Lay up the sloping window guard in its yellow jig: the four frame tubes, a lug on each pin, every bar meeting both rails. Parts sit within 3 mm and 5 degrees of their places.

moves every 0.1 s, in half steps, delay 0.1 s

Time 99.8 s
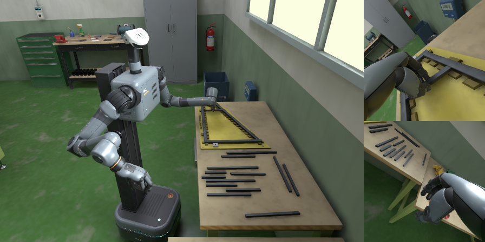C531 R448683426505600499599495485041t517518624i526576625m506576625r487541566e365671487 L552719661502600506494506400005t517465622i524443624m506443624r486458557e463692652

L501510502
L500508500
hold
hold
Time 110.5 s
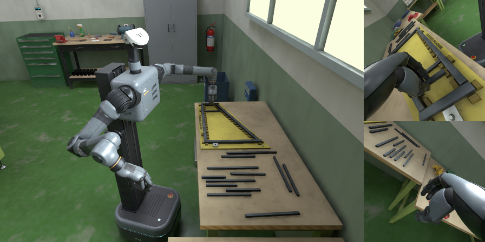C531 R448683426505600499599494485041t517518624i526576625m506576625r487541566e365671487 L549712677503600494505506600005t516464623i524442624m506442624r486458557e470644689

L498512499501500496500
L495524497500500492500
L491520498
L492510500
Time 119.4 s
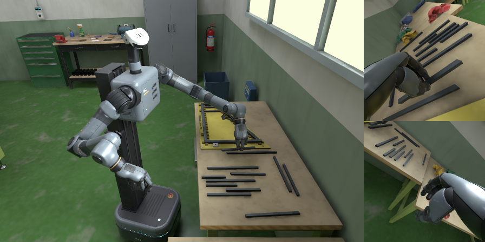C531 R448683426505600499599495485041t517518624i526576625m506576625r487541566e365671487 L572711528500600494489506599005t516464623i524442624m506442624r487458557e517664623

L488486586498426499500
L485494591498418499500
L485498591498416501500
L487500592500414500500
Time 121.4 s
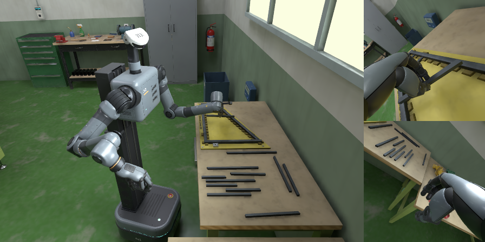C531 R448683426505600499599494485041t517518624i526576625m506576625r487541566e365671487 L559709621505600505485506401005t516464623i524442624m506442624r487458557e474697619

L496518518501482502500e500498475
L499512504e497498482
L499506498
hold
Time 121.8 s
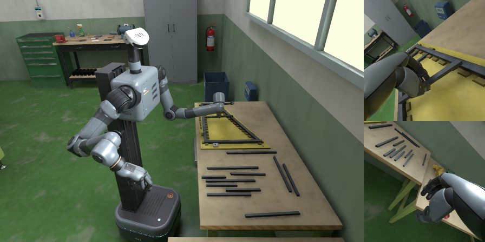C531 R448683426505600499599494485041t517518624i526576625m506576625r487541566e365671487 L559713625504600505497505400005t516464623i524442624m506442624r487458557e473697612

hold
hold
L499508498501500498500
L497516497
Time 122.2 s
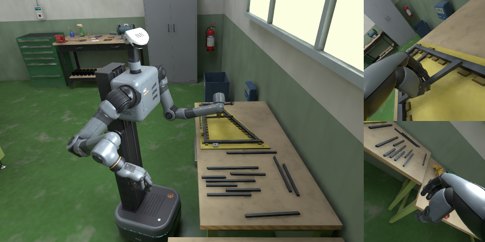C531 R448683426505600499599495485041t517518624i526576625m506576625r487541566e365671487 L559714624505600506497506400005t516464623i524442624m506442624r487458557e473697612

L495514497
L494510500
L496508501501500504500
L499508502500500506500
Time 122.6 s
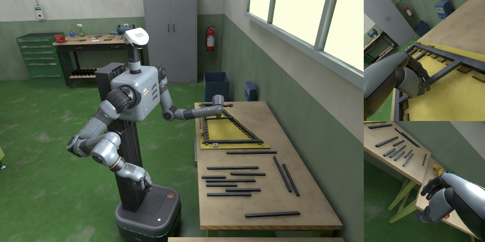C531 R448683426505600499599494485041t517518624i526576625m506576625r487541566e365671487 L558717624504600506497506400005t516464623i524442624m506442624r487458557e471697612

L502508508499500504500
L501508510t507465482r500499499
L500508508501500502500
L499508504
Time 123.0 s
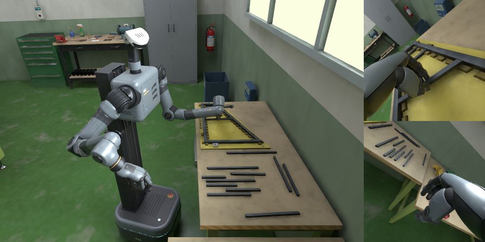C531 R448683426505600499599495485041t517518624i526576625m506576625r487541566e365671487 L558719626501600506497506400005t517464623i524442624m506442624r486457556e472697612

L501508502
L500508500
hold
hold
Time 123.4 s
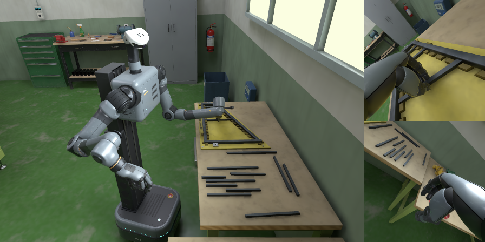C531 R448683426505600499599495485041t517518624i526576625m506576625r487541566e365671487 L558721626501600506497506400005t517464623i524442624m506442624r486457556e471697612

hold
L500502500t503481493i499511496m500510496
Lt499500500i500501500m500501500
L500498500t500501500i500499500m500499500
L500496500t500501500i500498500m500498500
L500484500t500501499i500498499m500498499
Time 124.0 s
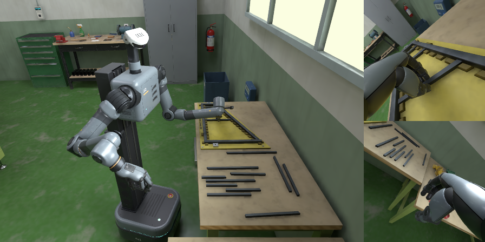C531 R448683426505600499599494485041t517518624i526576625m506576625r487541566e365671487 L558721626501600506497506400010t516467624i525440625m506440625r486457556e471697612

L499468498t500502500i500498500m500498500
L496454491500506500500t500503500i500498500m500498500r500500501
L490448478500516500500i500498500r500501505
L479462452501532502500m500499500r500503507
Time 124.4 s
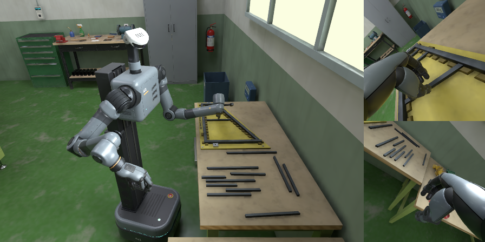C531 R448683426505600499599495485041t517518624i526576625m506576625r487541566e365671487 L557711624502600506491506401015t516469623i525438624m506438624r487457558e472697612

L468478426501550502500r500502507
L457490402500566500500r500501505e438514514
L450498389500574500500r500500503e432512524
L446502388500578500500e435508528
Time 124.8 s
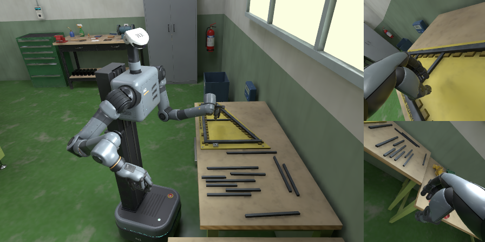C531 R448683426505600499599495485041t517518624i526576625m506576625r487541566e365671487 L549709604504600506448507415016t516470623i525437624m506437624r487460566e460700615

L443502387499580502500r500500501e440504532
L442500389499580502500e460502546
L440500390498580501500e500498577
L436502391498580501500e520494582
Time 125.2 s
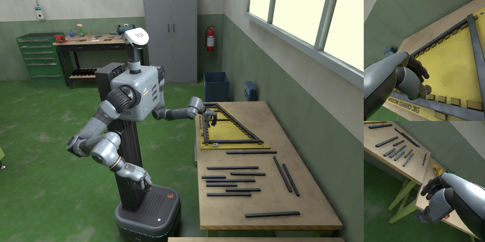C531 R448683426505600499599495485041t517518624i526576625m506576625r487541566e365671487 L538708582506600503412506452016t516470623i525437624m506437624r487460566e452700621

L435502393499582502500e507494550
L434502398499580502500e496496524
L429502395498580501500e505498519
L427500397498580501500e521498517
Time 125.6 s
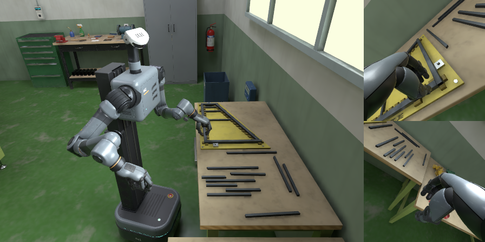C531 R448683426505600499599494485041t517518624i526576625m506576625r487541566e365671487 L521709556506600499402506518016t516470623i525437624m506437624r487460567e454699633

L426500400499582502500
L425502404501580502500
L423502404498580501500
L419500404499580502500
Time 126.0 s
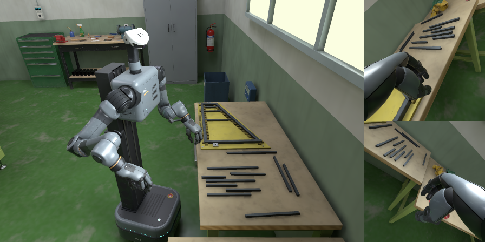C531 R448683426505600499599495485041t517518624i526576625m506576625r487541566e365671487 L504709535504600496430506571016t516470623i525437624m506437624r487460567e462699633

L415500407499580502500
L413500407499580502500e572486460
L414502409499580502500e582480449
L416502417499576502500e575478439
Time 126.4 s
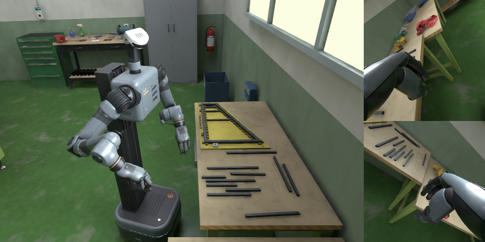C531 R448683426505600499599494485041t517518624i526576625m506576625r487541566e365671487 L485709515501600495482505598016t516470623i525437624m506437624r487460567e477696624

L422502423499568502500e581468437
L442502443498552501500e563468448
L464502464498534501500e534480464
L483502484499516502500
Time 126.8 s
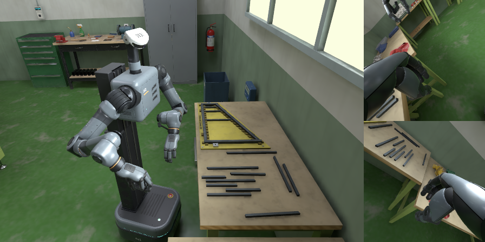C531 R448683426505600499599495485041t517518624i526576625m506576625r487541566e365671487 L472709503499600495520505598016t516470623i525437624m506437624r487460567e488691614

L495502495
hold
L502500499500500500500
hold
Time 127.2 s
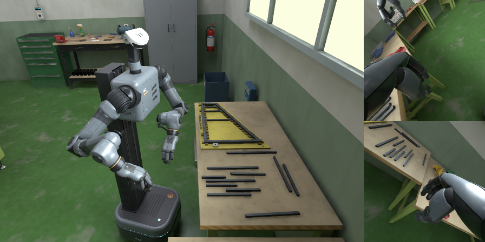C531 R448683426505600499599494485041t517518624i526576625m506576625r487541566e365671487 L470710502498600494524506597016t516470623i525437624m506437624r487460567e489690612

hold
L500500500
L500500500 B504500494
B511500484
B519500470
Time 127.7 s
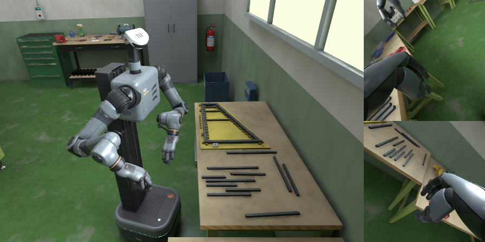C531 R447683426506600499599494485041t517518624i526576625m506576625r487541566e365671487 L471710501498600494524506597016t516470623i525437624m506437624r487460567e490690611

R503502497 L503502497 B526499458
R501502498 B533498447
B539498439
L499500498 B545497433
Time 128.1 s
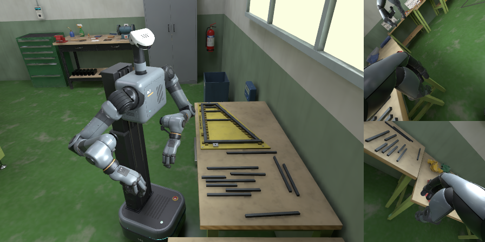C531 R439683418505600498596494472041t517518624i526576625m506576625r487541566e366671490 L473710490497600495537506593016t516470623i525437624m506437624r487460567e509690594

R499502498 B548496427
B551496422
R499502498500502500500 B553496421
L498500499500502500500 B553496422
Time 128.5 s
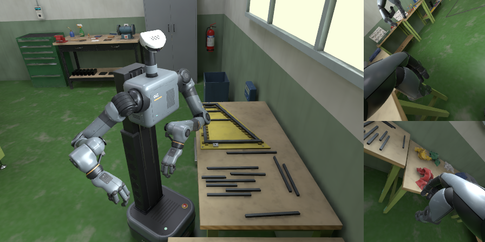C531 R426683410505600497589495454041t517518624i526576625m506576625r487541566e368671494 L473710474496600495554506584016t516470623i525437624m506437624r487460567e526690572

B552495422
B549496426
B547496432
B542497440
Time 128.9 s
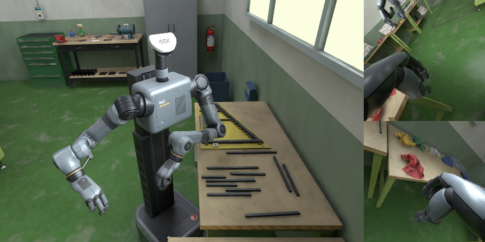C531 R408683403504600496575495434041t517518624i526576625m506576625r487541566e371671499 L468710454495600496573506568016t516470623i525437624m506437624r487460567e543690537

B537497447
R501498502 L501500502 B531498457
B524498468
R501498502 B516499479
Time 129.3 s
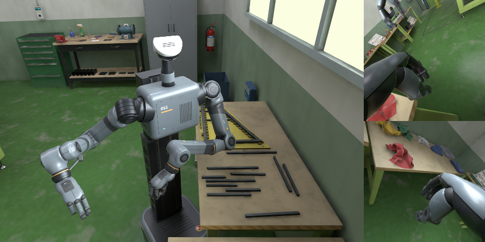C531 R394683400503600496562495422041t517518624i526576625m506576625r487541566e375671501 L462710440495600497584506554016t516470623i525437624m506437624r487460567e551690506

R501498502500498500500 L501498504500498500500 B508499490
R501498502 B502499500
L501498502 B499499509
B499499519
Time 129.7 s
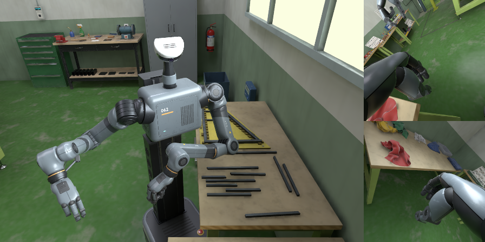C531 R393683399503600496561495421041t517518624i526576625m506576625r487541566e376671499 L462710437495600498585506553016t516470623i525437624m506437624r487460567e552690504

B500499529
R503500497 B500499539
L504500499 B500499548
R504500501 B500499556
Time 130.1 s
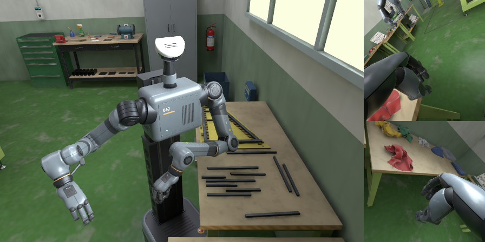C531 R406683391504600496568495427041t517518624i526576625m506576625r487541566e379671488 L471710436495600497579506561016t516470623i525437624m506437624r487460567e554690513

B500499562
B500499568
B500499573
B500499578
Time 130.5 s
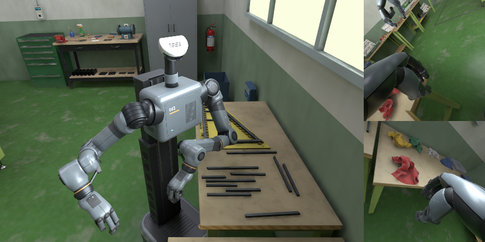C531 R433683381505600497581494442041t517518624i526576625m506576625r487541566e389671470 L488710438496600496566506575016t516470623i525437624m506437624r487460567e555690529

R502498499 L502500501 B501499580
B501499581
B501499581
B500499580
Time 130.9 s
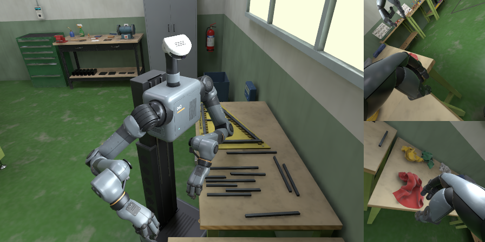C531 R469683375505600498593495463041t517518624i526576625m506576625r487541566e404671451 L509710444497600495546506589016t516470623i525437624m506437624r487460567e552690549

B500499577
B501499573
B501499567
B501499562
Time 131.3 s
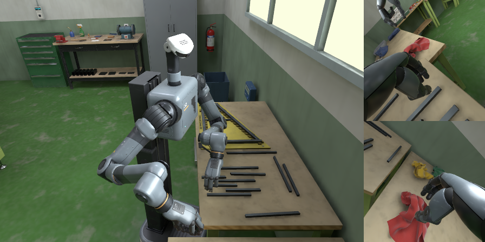C531 R503683378505600499599495485041t517518624i526576625m506576625r487541566e422671438 L526710454498600494525506597016t516470623i525437624m506437624r487460567e544690566

L499500498 B501498555
R498500501 B501498546
B501498537
R496500499 L498500501 B501498527
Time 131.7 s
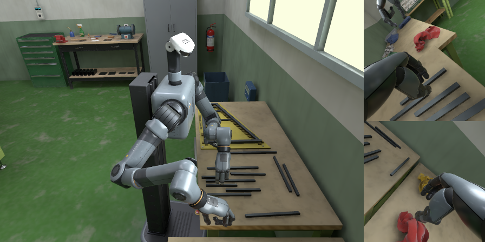C531 R524683384505600500600495499041t517518624i526576625m506576625r487541566e433671432 L536710462499600494510506599016t516470623i525437624m506437624r487460567e539690574

B501498518
R498500499 L498500499 B501498508
hold
hold
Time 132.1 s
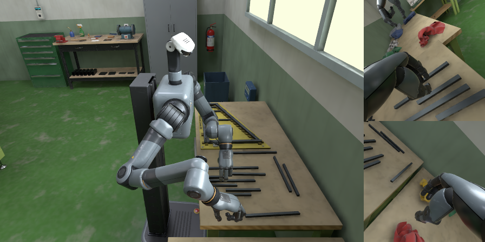C531 R532683387505600500600495505041t517518624i526576625m506576625r487541566e439671430 L539710466499600494505506600016t516470623i525437624m506437624r487460567e536690577

hold
hold
L499510504 B500500500
L500522506
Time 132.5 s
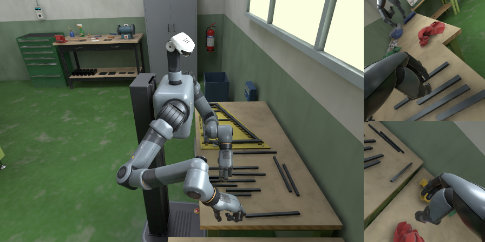C531 R532683387505600500600495505041t517518624i526576625m506576625r487541566e439671430 L539710466499600494505506600016t516470623i525437624m506437624r487460567e536690578

L498532507
L498534507500498500500
L501536504
L501536502
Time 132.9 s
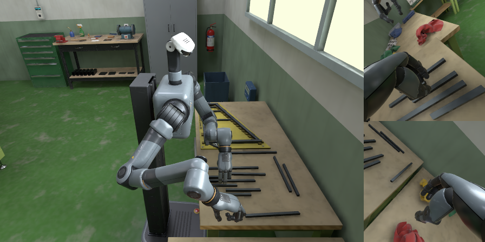C531 R532683387505600500600495505041t517518624i526576625m506576625r487541566e439671430 L539717467499600494504506600016t516470623i525437624m506437624r487460567e534692580

L501534502
L500526500
L500514500
Lt501500500
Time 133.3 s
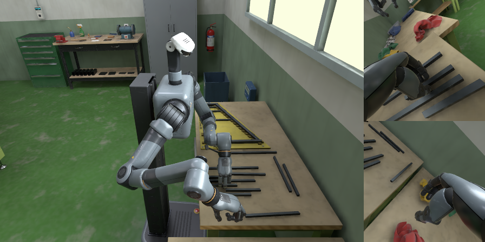C531 R532683387505600500600495505041t517518624i526576625m506576625r487541566e439671430 L539723467499600494504506600015t516469623i525437624m506437624r487460567e533692581

hold
hold
L500504500t500497500i500504500m500505500
hold
Lt500496500i500504500m500505500
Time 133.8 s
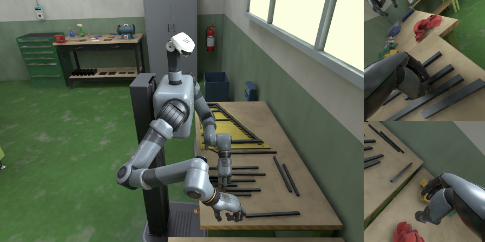C531 R532683387505600500600495505041t517518624i526576625m506576625r487541566e439671430 L539723467499600494504506600013t517468623i525439624m506440625r487460567e533692581

Lt500496500i500504500m500501500
Lt501500500i500505500m500499500
Lt501493498i500503499m500504498
Lt503479492i499509496m500511495r500500498
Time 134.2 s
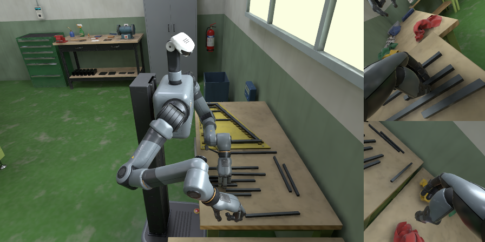C531 R532683387505600500600495505041t517518624i526576625m506576625r487541566e439671430 L539723467499600494504506600010t516468624i524442625m506441625r487460567e533692581

Lt505466485i499515493m500516492r500500497
L500500500t505464482i499517492m500517491r500500497
L500492500r500500497
L500480500i499517492m500517491r500500497
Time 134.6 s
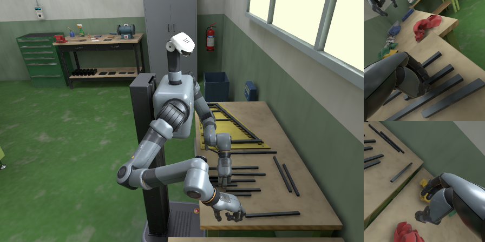C531 R532683387505600500600495505041t517518624i526576625m506576625r487541566e439671430 L539723467499600495504506600006t516465623i524443624m506443624r487460563e533692581

L500466500r500500497
L500462500r500500497
L500466500
L500480500i499518492m500518490r500499497
